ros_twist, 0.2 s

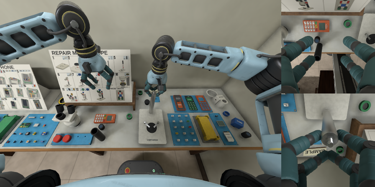R 447 -68 1006, 1 4 -100, -3 100 4, 17, tips 19 -15 129, 19 19 131, -19 4 126, -19 -5 126. L 423 168 1087, 0 0 -100, 0 -100 0, 45, tips 19 31 131, 19 -30 131, -19 -30 131, -19 30 131. Base. Head 0 50. Camera 131 0 1370, 64 0 -77, 0 -100 0

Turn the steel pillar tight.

right_twist: {linear: {x: 0.000, y: 0.000, z: 0.000}, angular: {x: 0.00, y: 0.00, z: 0.00}}
right_gripper: {position: 0.001}
right_thumb: {thumb_x: 0.000, thumb_y: -0.160, thumb_z: 0.095}
right_index: {index_x: 0.000, index_y: 0.240, index_z: 0.195}
right_middle: {middle_x: 0.000, middle_y: 0.165, middle_z: 0.150}
right_ring: {ring_x: 0.000, ring_y: -0.175, ring_z: 0.145}
left_twist: {linear: {x: 0.000, y: 0.000, z: 0.000}, angular: {x: 0.00, y: 0.00, z: 0.00}}
left_gripper: {position: 0.045}
left_thumb: {thumb_x: 0.000, thumb_y: 0.000, thumb_z: 0.000}
left_index: {index_x: 0.000, index_y: 0.000, index_z: 0.000}
left_middle: {middle_x: 0.000, middle_y: 0.000, middle_z: 0.000}
left_ring: {ring_x: 0.000, ring_y: 0.000, ring_z: 0.000}
cmd_vel: {linear: {x: 0.000, y: 0.000}, angular: {z: 0.00}}
head: {pan: 0.00, tilt: 0.00}
